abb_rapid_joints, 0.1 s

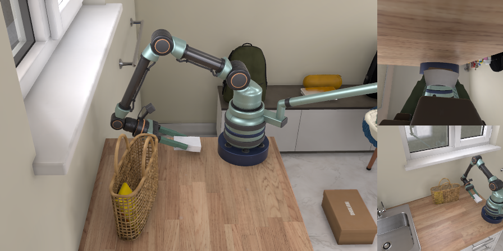R joints 46 58 97 91 2, 144 -151 54, -63 66 -41, -73 -68 4, 43. Camera 1074 596 881, -66 -52 -54, -62 79 0
MoveAbsJ [46.3,57.8,96.9,91.1,2.3], vmax, fine, tool0;
g_MoveTo 43.2;

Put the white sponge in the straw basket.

MoveAbsJ [41.4,41.5,108.4,86.9,6.2], vmax, fine, tool0;
g_MoveTo 42.4;
